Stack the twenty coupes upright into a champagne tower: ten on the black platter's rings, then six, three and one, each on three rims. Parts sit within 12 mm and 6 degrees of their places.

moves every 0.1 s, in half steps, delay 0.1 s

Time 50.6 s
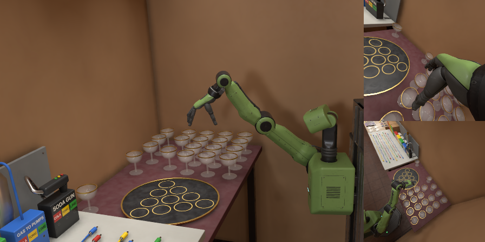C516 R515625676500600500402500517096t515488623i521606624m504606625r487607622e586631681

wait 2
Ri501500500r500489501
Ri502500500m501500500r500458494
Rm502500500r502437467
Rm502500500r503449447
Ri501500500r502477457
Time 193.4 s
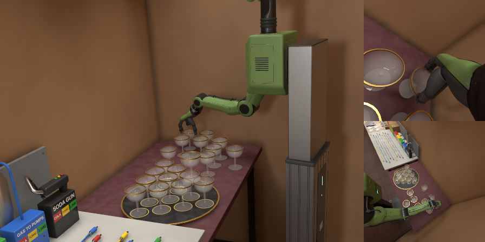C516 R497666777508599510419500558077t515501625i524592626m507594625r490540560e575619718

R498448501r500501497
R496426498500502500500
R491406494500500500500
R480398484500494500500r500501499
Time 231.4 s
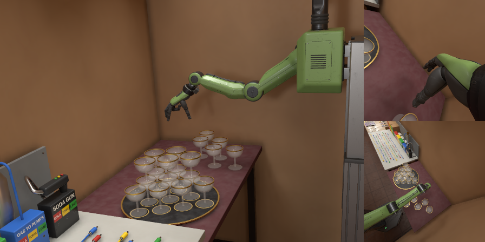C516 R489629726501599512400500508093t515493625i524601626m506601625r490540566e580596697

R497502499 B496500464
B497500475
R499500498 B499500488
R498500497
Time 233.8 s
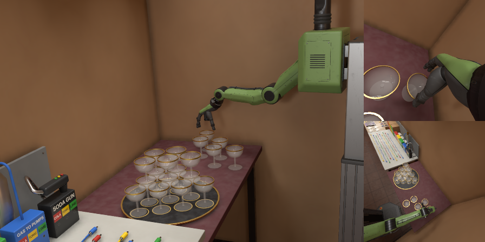C516 R522658767497600496426500567093t515493625i524601626m506601625r490540566e604605714

hold
hold
R499512503
R499524503
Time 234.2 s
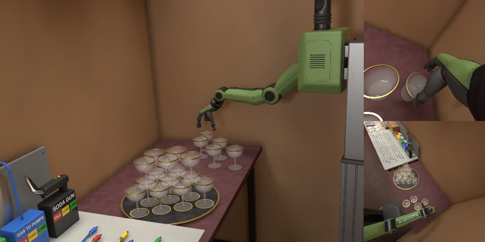C516 R522658767497600497426500567093t515493625i524601626m506601625r490540566e604605714

R498528501
R500526500t500503500i499497500m500496500
R500522500t500511500i499489500m500488500
R500518500m500488500
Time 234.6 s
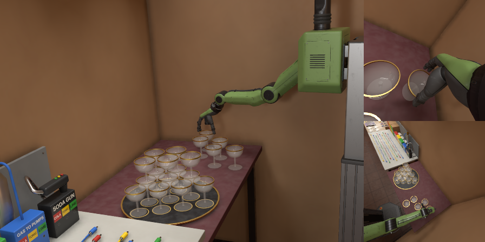C516 R522664768497600496426500567089t515495625i524599626m506599625r490540566e603604715

R497512499t500509499i500491499m500495500
R500510500t500502501i500502500m501500500
Rt500510502i500500501m500497500r500500498
Rt500516502i499496502m500493500r500500497
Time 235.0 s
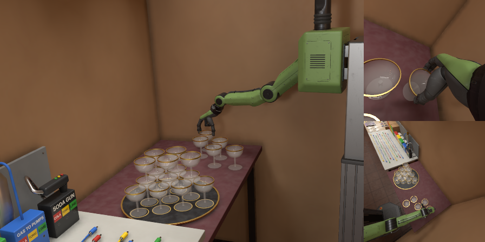C516 R522667768497600496426500567080t515499624i524594625m507593625r490540566e603603715

R500502500t500517501i499493501m499492500
Ri500492501m500491500r500500497
R500500500r500500497
R500496500
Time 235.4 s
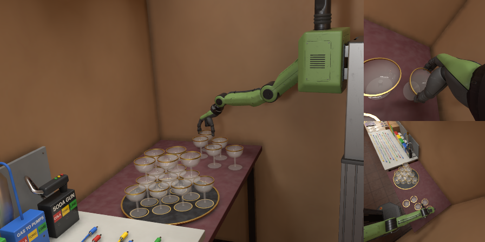C516 R522667768497600496426500567077t515502625i524594626m506593625r490541562e603603715

R500488500r500500497
R500472500
R499456498
R492436498500498500500m500491499r500501498
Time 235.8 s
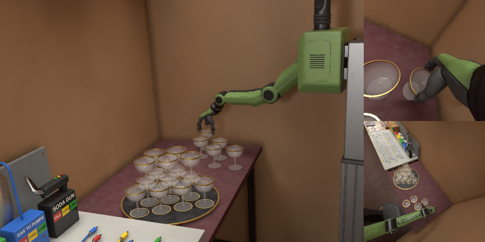C516 R522663768497600496426500567077t515502625i524594626m506593625r490541559e603604715

R485420498
R472412494500494500500
R463412486500492500500t501515500r500501498
R457418473500488500500
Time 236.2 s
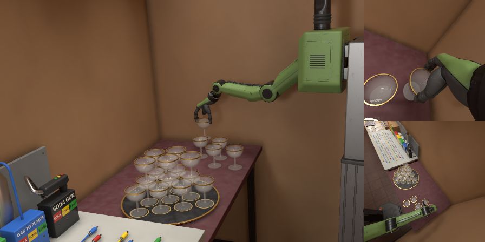C516 R518646767497600497424500565077t515501625i524594626m506593625r490542557e602602715

R456426464500486500500
R465442458500486500500
R476458458500488500500
R487474468500490500500
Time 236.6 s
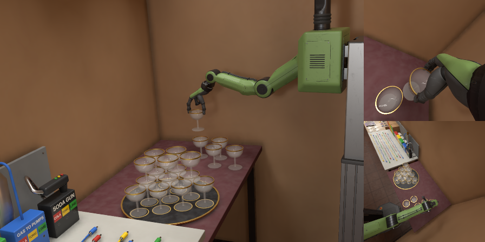C516 R510632759497600496418500557077t516502625i524594626m506593625r490542556e595597713

R493484478500494500500
R497492488
hold
R499500498500500500500
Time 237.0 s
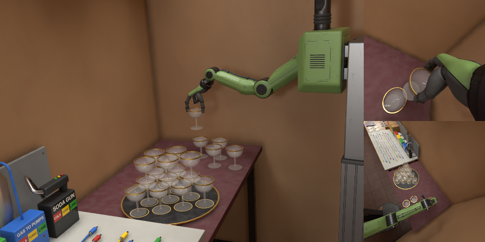C516 R509629755498600496416500554077t516502625i524594626m506593625r490542556e594597711

hold
hold
R500498500
B500500503
B499500513
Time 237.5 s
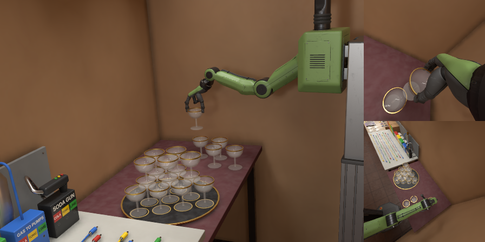C516 R508629755498600496416500554077t516502625i524594626m506593625r490542556e594597711

B497500527
R498498497 B495500541
B493500553
R498498497 B492500562
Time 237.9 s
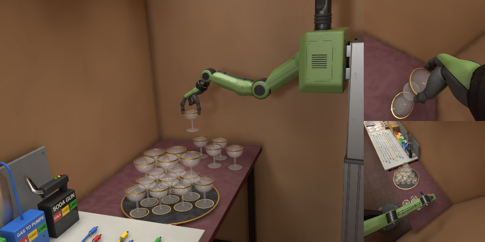C516 R501629745498600496412500548077t516501625i524594626m506593625r490542556e589596706

B492500569
B491499573
B491499575
R501498497 B491499573
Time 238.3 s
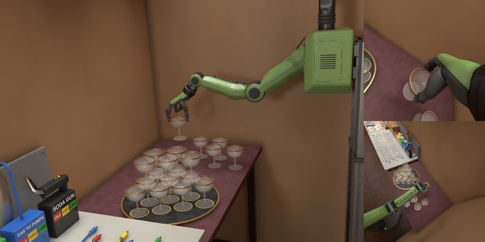C516 R484629711499600495404500529077t516502625i524594626m506593625r490542556e578596692

B492499569
B492500562
R501500502 B494500553
B495500542
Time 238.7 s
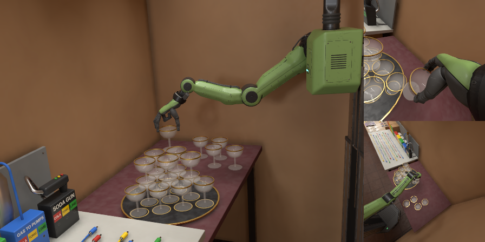C516 R474629674500600495400500509077t516502625i524594626m506593625r490542556e570596674

R501500502 B497500529
R501498502 B498500515
R502498503
hold
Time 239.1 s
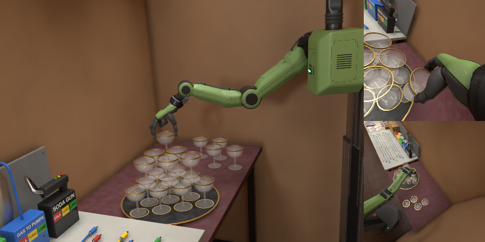C516 R472629657500600496400500499077t516502625i524594626m506593625r490542556e568596666

hold
hold
hold
R499498494500498500500
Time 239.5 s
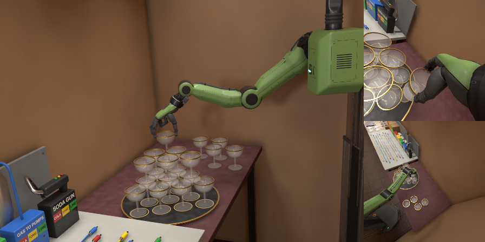C516 R473629658500600495400500500077t516502625i524594626m506593625r490542556e568597666

R498498489500496500500
R496498479500494500500
R495500465500492500500
R493506459500490500500
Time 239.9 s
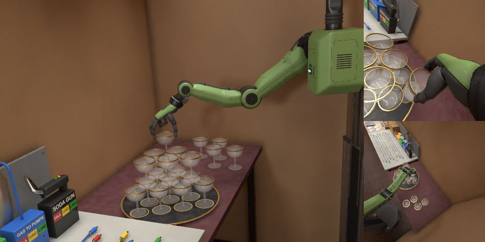C516 R472629655500600496400500497077t516502625i524594626m506593625r490542556e568596665

R494512464500492500500
R496516479500494500500
R497514492
R501510497
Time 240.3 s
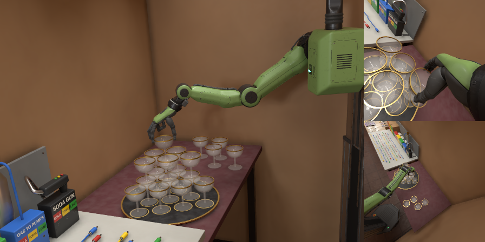C516 R471632648501600496400500491077t516502625i524594626m506593625r490542556e567594662

Rt500515501i499494500m500491500r499501500
hold
R500498500
hold
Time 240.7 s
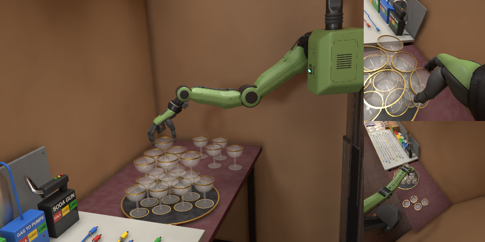C516 R471633648501600496400500491077t516501625i524594626m506593625r489543556e567594662

R498504501498502501500
R498512501
R500518500
R500518500
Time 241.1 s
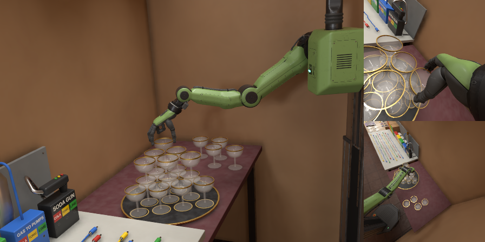C516 R471634648500600495400500492077t516501625i524594626m506593625r489543556e567594662

R500516500
R501512502
R500506500
R500504500t499512501i499496501m500493500
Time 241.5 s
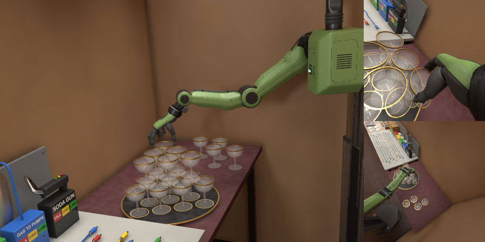C516 R471638648500600495400500492077t516501625i524594626m506593625r489543556e567594662

R502504499t500504500i500499500m500498500
Rt500499500i500501500m500501500
Rt500498500i500502500m500502500
Rt500497500i500503500m500503500
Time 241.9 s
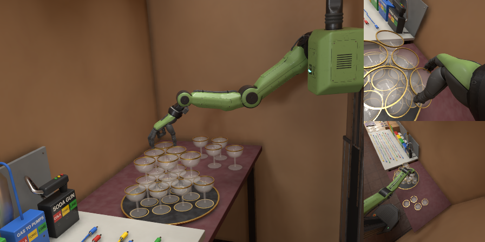C516 R471639648500600495400500492079t516500625i524595626m506594625r489543556e567595662

hold
Rm500502500
Rt500499500i500501500m500503500r500498504
Rt500498500r500499505
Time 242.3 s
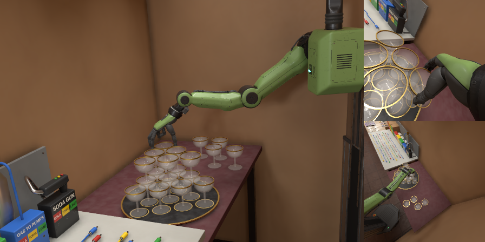C516 R471639648500600495400500492085t516497625i524598626m506597626r489543556e567595662

Rr501499505
R499502498t499498500r501499506
hold
Rr500499504
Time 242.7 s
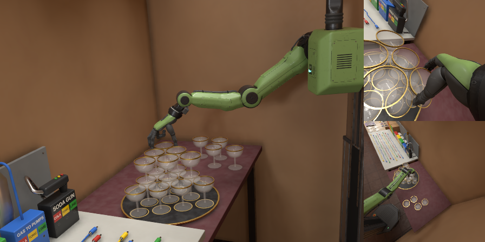C516 R471639648500600495400500492089t515495625i524599626m506599626r490541563e567595662

hold
hold
R500492500
R500482500
R503466501
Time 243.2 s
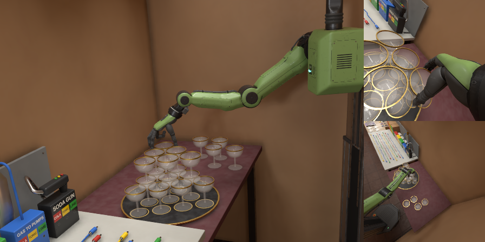C516 R471638648500600495400500492089t515495625i524599626m506599626r490540566e567594662

R505452504500502500500t500498500i500503500m500502500
R513444513499504498500
R524444527500506500500
R542464544500512500500
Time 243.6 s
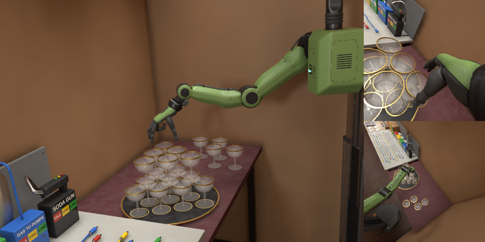C516 R472629649500600495400500493093t515493625i524601625m506600626r490540566e567595662

R559488560499518498500
R568510571499522498500
R570526574500524500500
R571534576500526500500
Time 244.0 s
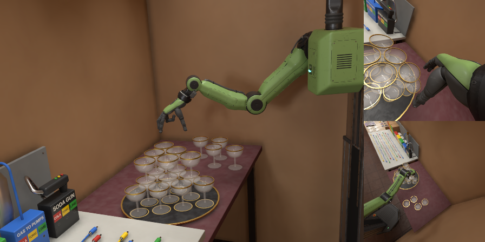C516 R483625661499600494400500505094t515493624i524602626m507601626r490540566e575605668

R571536576499528498500
R571536576499530498500
R571536576497532499500
R571534576498532501500
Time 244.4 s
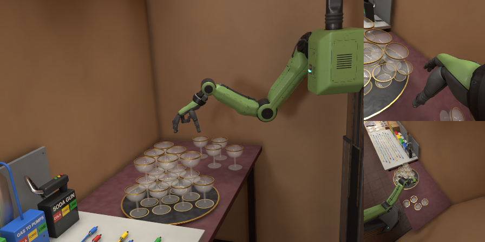C516 R499633677498600493403500526094t515493624i524602626m507601626r490540566e589617679

R571534576500532500500
R573536575499534498500
R572536573499536498500
R565542570500532500500
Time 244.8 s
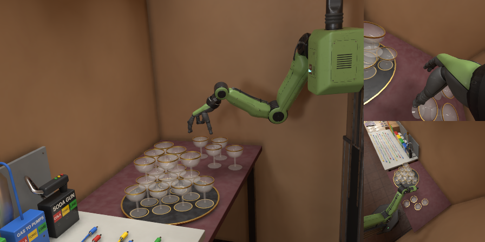C516 R514640693496600493413500549094t515493624i524602626m507601626r490540566e605623692

R558548563500528500500
R542556544500518500500
R523560526
R509548511500498500500
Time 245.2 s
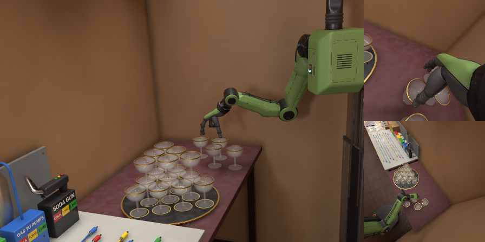C516 R526650706494600493424500565094t515493624i524602626m506601626r490540566e619624702

R502530503
R500514500
hold
R500500500
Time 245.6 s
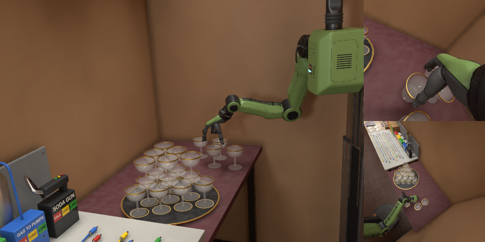C516 R528658707494600493424500565094t515493624i524602626m506601626r490540566e622624703

hold
R500502500502498499500
R500512500
R499522498500496500500
R499528498500496500500
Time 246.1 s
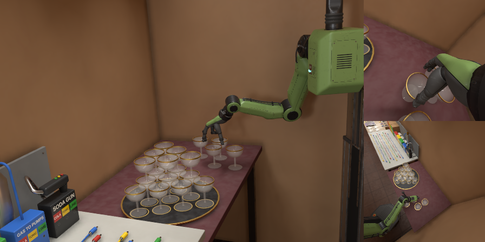C516 R528659708495600493423500564094t515493624i524602626m506601626r490540566e622624702

R500528500500496500500t500504500i500496500m500496500
R500522500500496500500t500512500i500488500m500489500
R500518500m500489500
R500514500500498500500t500507500i500491500m500495500
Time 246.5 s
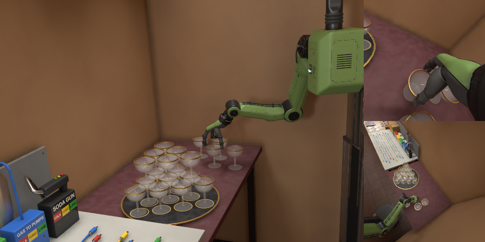C516 R527665708495600493421500562084t515497625i524596626m506596626r490540566e623625701

R502512499t500505501i499502500m500499500
Rt501512502i499499501m500496500r500500497
Rt501517502i499495502m500493500
Ri499493501r500500497
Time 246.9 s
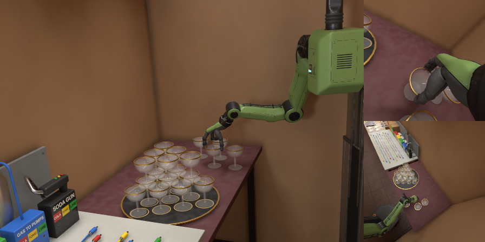C516 R527667707495600493421500561079t515500625i524595626m506594625r490540565e624625701

Rt501516500i499491500m500490499r500500497
R498500501
R498494501r500500497
R500484500501502502500m500491500r500501497
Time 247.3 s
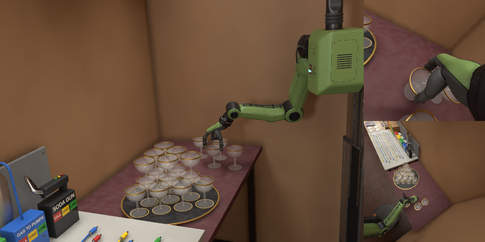C516 R527667707495600493421500561077t515501625i524593626m506593625r490541561e624625701

R499466498501504502500
R499450494500504500500t500517501i500493501r500501497
R491428482
R484414467500498500500
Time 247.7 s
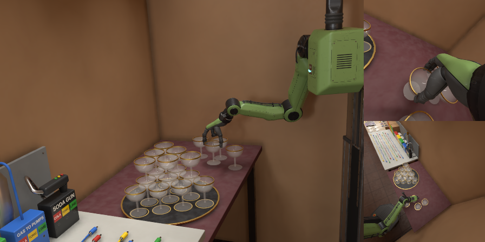C516 R527660707494600493422500562077t515501625i524593625m506593625r490542558e623625702

R477416448500488500500r500501499
R470424434500478500500
R466432422500470500500
R462438417500466500500
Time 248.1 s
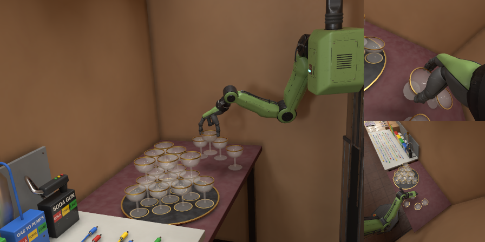C516 R523643697495600493417500556077t515501625i524593626m506594625r490543556e614624697

R460442414500466500500
R460444414499466498500t499516500i499492501
R462444413500466500500
R463444415500464500500
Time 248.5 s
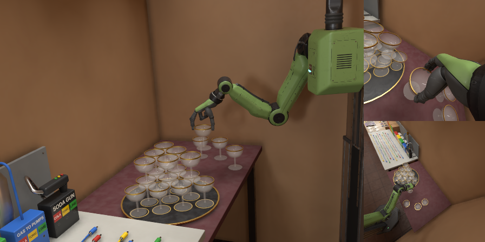C516 R514630679497600492406500533077t515501625i524593626m506594625r490543556e600623683

R463444415500466500500
R460444414500466500500
R460444414500468500500
R463442415498470501500
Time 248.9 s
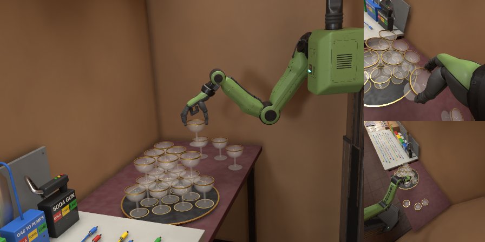C516 R506618661500600492400500507077t514501625i524593626m506594625r490543556e587616669

R463442415498470501500
R463444415500472500500
R462444413500474500500
R463444415498476501500
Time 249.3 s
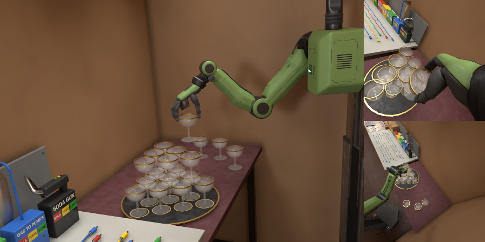C516 R498606643502600492401500485077t514501625i524593626m506594625r490543556e576605657

R464450416498478501500
R466462420500482500500
R472484433498486501500
R480510449498490501500
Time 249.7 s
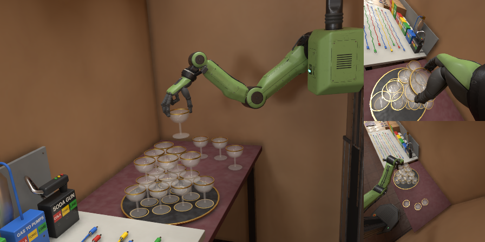C516 R490596625503600492405501469077t514501625i524593626m506594625r490543556e568591647

R487538468498494501500t501516501
R492552484499496503500
R499548494
R502530499500500500500
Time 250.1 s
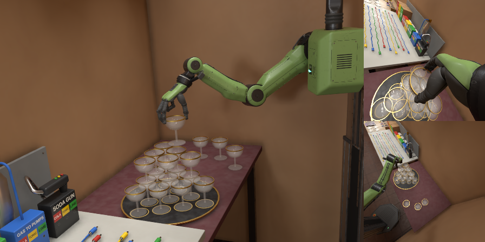C516 R486602617503600492407500463077t514501625i524593626m506594625r490543556e569590644

R502514499
R500502500
hold
hold
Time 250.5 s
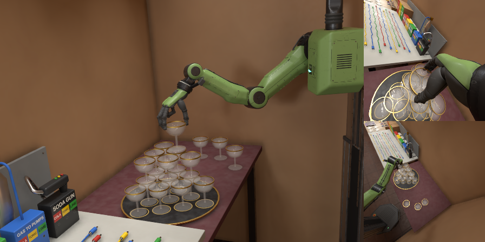C516 R486607617503600492407500463077t514501625i524593626m506594625r490543556e570592644

hold
R500506500501498502500
R502512499503494501500
R502518499503496501500
R502518499
R501518502
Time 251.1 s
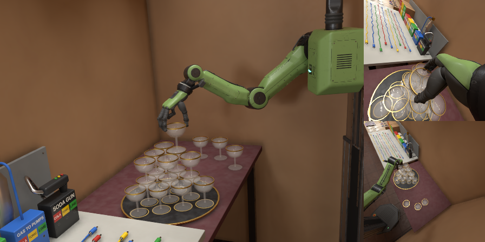C516 R486609617503600493408500461077t514501625i524593626m506594625r490543556e571593644

R501512502
R500506500
R500504500t501512501i499494501m500493500
R500504500t500504500i500498500m500498500
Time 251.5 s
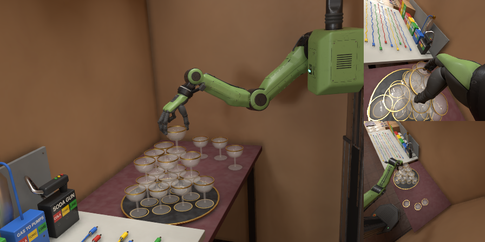C516 R487612617503600493408500461077t514501625i524593626m506594625r490543556e571594644

Rt500499500i500501500m500501500
R502500499t500498500i500502500m500502500
Rt500497500i500503500m500503500
hold
Rt500499500
